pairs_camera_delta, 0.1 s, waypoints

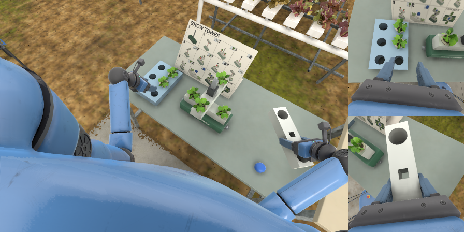R 488 102 713, -9 -14 99, 99 -13 7, 62. L -122 -157 863, 42 -3 91, 71 63 -31, 58. Base. Camera 891, 0 -44 -90

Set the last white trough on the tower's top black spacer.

R: position x=-1 y=+0 z=+0 rotation rx=-0.3 ry=+0.1 rz=-0.1 grip=-10 | L: position x=-1 y=+0 z=+0 rotation rx=+0.1 ry=+0.0 rz=+0.1 | base forward=-23 left=+34 turn_left=-6.7
